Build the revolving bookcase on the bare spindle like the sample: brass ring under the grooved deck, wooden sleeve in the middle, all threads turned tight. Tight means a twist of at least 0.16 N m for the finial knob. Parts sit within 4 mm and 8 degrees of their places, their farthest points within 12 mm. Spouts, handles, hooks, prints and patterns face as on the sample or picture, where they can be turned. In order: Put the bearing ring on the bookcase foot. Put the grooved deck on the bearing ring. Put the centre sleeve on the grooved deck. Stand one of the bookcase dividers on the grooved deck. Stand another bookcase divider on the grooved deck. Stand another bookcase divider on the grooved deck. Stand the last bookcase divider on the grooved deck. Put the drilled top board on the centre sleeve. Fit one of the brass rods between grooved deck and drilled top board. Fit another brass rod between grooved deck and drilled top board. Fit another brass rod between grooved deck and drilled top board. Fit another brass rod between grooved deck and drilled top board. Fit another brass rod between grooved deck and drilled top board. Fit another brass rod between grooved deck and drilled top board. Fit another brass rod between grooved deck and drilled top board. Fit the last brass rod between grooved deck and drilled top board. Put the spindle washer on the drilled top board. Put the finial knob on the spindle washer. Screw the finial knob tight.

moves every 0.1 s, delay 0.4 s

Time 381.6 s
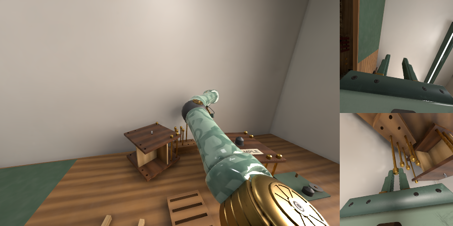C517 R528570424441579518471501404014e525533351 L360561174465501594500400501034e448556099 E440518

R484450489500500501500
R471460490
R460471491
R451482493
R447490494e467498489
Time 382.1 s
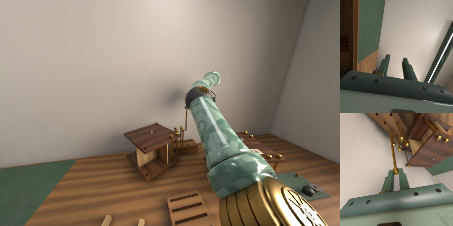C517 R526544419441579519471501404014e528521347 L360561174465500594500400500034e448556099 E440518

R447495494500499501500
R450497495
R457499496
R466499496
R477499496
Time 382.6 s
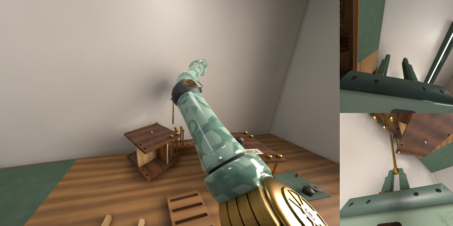C517 R502533415440578518471501404014e516515341 L360561173465501594500400501034e448556099 E440518

R487499497
R494499499
hold
hold
hold
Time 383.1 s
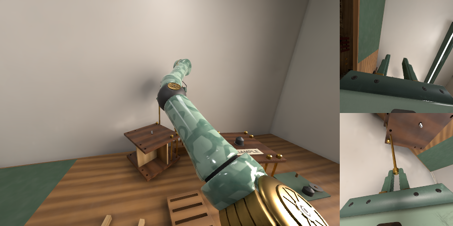C517 R484532413440578518472500404014e505518338 L360561173465501594500400501034e448556099 E440518

hold
R504499498
R507499497
R509500496
R510501496501500500500
R508504497
R504506497
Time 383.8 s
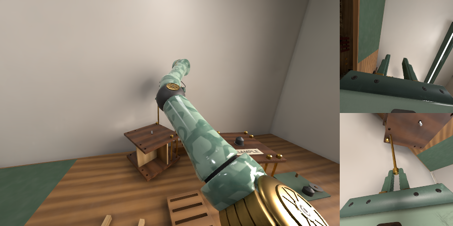C517 R483532412440578518472500404014e504518337 L360561173465501594500400501034e448556099 E440518

R501507499
R501506500
hold
hold
hold
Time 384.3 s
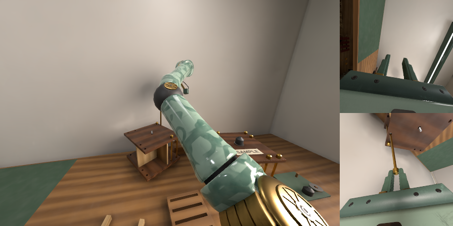C517 R487534411440577519472501404014e501518336 L360561173465501594500400501034e448556099 E440518

R500505499
R500513499
R499524500
R500532500
R500537499
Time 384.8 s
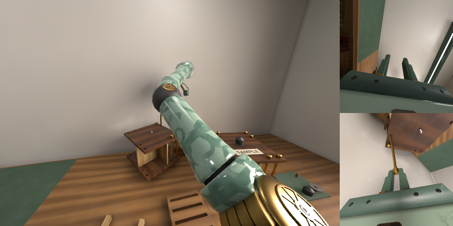C517 R487536411440578519472501404014e501518336 L360561173465501594500400501034e448556099 E440518

R501538499
R500538499
R501537500
R501531500
R501523500
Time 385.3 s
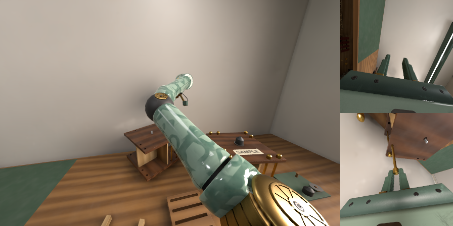C517 R486551411439577519472501404014e495525336 L360561173465501594500400501034e448556099 E440518

R500516499
R500511499
R501507500
R501505500
R501503499
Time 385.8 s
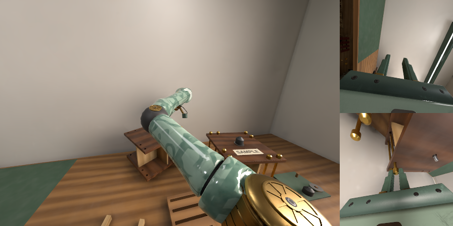C517 R486567411439577518472501404014e491535336 L360561173465501594500400501034e448556099 E440518

hold
hold
hold
R500499500500500500515
hold
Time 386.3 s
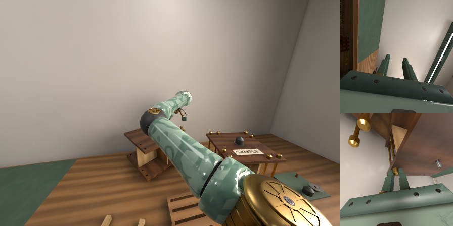C517 R486571411440577518472501404014e490538336 L360561173465501594500400501034e448556099 E440518

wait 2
R502497500
R503492499
R505483498
R507473497500501500500
R514468497499503499500
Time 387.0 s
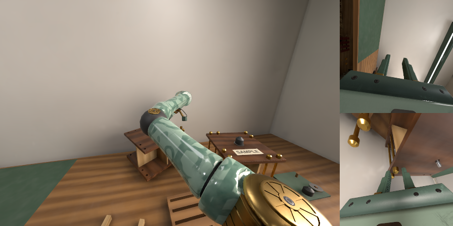C517 R486571411440578518472501404029e490538336 L360561173465501594500400501034e448556099 E440518

R525471498499505498500
R537480499498507497500
R546489500498508497500
R550497501498508497500
R552504501498509496500
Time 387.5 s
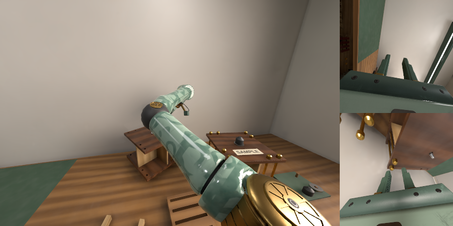C517 R488563410440578519471501404029e492531336 L360561173465501594500400501034e448556099 E440518

R545514500498509496500e513501508
R533525500498508496500
R520530500499506497500
R510530500499505497500
R504524500
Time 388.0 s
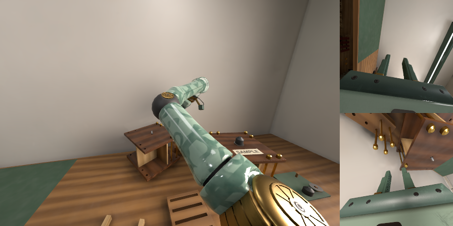C517 R513557411448582525457500410029e501525339 L360561173465501594500400500034e448556099 E440518

R501516500
R501508499500501500500
hold
R500500500
hold
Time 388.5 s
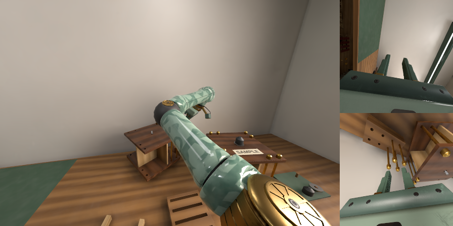C517 R522571411455585528448500415029e500533342 L360561173465501594500400501034e448556099 E440518

hold
hold
R499504500
R498509501
R497514502500500499500
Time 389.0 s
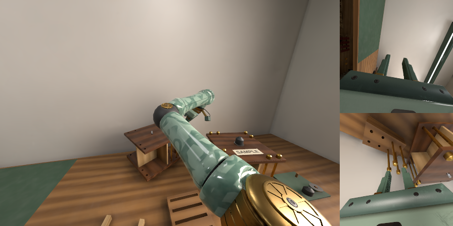C517 R522573411455585528447500415029e500535342 L360561173465501594500400501034e448556099 E440518

R497515502
R498514501
R499510501
R500505501
R500502500
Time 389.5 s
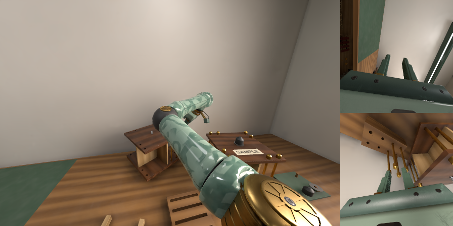C517 R521577412456585528447500415029e499537342 L360561173465501594500400501034e448556099 E440518

hold
R500499499500500500470
hold
hold
hold
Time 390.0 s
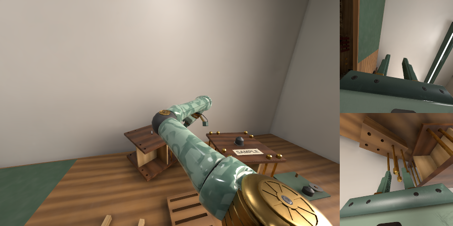C517 R521581412456585528447500415029e498541342 L360561173465501594500400501034e448556099 E440518

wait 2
R501493500
R501485500
R500475500
R500467500
R500460500
R501456500500501501500
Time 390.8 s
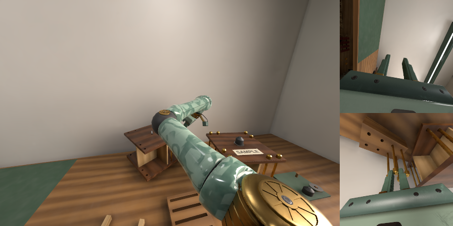C517 R521580412456585528447500415014e498540342 L360561173465501594500400501034e448556099 E440518

R500450500500504501500
R499446501500506501500
R496443500500508500500
R493445499500509500500
R483449497500508501500
